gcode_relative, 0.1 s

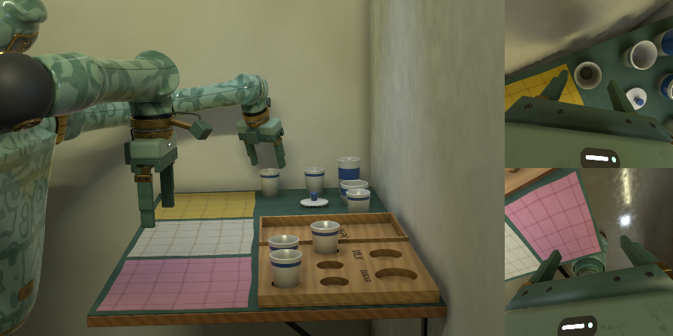R 457 -106 167, 0 0 -100, 0 -100 0, 110. L 545 635 93, 15 31 -94, 90 -43 0, 74. Base. Camera 773 -1188 467, -14 97 -21, 99 14 -4

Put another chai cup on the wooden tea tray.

T2 G91 G1 X0.9 Y3.9 Z-10.1
